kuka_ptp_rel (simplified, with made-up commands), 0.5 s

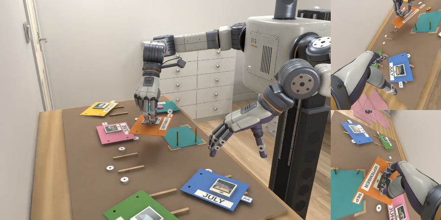R joints 80 32 -80 101 77 -58 10, 549 -5 110, 0 2 -100, 53 85 2, 39, tips 15 21 124, 23 73 125, 7 76 125, -11 43 57, -22 41 52. L joints 61 93 -58 123 95 -55 -4, 440 349 147, 1 0 -100, -83 56 0, 96, tips 15 12 123, 21 -106 124, 4 -106 125, -13 -107 122, -28 -104 102. Torso joints 670. Base. Camera 815 876 518, -31 -87 -39, -94 34 -2

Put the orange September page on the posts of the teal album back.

R: PTP_REL {A1 -1.78, A2 7.95, A3 3.71, A4 3.05, A5 21.10, A6 -6.51, A7 -35.73}
R: GRIP(23.7)
L: PTP_REL {A1 -0.06, A2 -0.01, A3 -0.07, A4 -0.03, A5 -0.05, A6 0.10, A7 -0.03}
